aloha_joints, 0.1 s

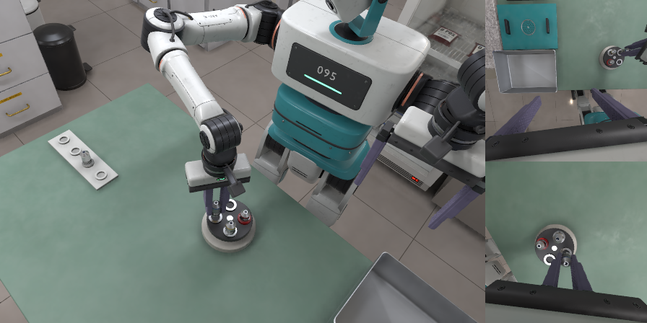R joints 102 19 -101 89 -78 84 -165, 474 -54 97, 0 0 -100, 79 -61 0, 22. L joints 138 51 -101 101 125 -110 53, 372 259 333, 0 0 -100, 0 -100 0, 128. Torso joints 378. Base. Camera 830 198 824, -55 -31 -78, -59 80 10
[2.416, 0.895, -1.769, 1.757, 2.187, -1.925, 0.922, 1.00, 1.786, 0.333, -1.755, 1.547, -1.363, 1.463, -2.871, 0.17, 0.378, 0.000, 0.000, 0.000]

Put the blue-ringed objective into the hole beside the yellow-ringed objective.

[2.416, 0.895, -1.769, 1.758, 2.187, -1.925, 0.923, 1.00, 1.767, 0.336, -1.768, 1.560, -1.382, 1.441, -2.862, 0.00, 0.379, 0.000, 0.000, 0.000]
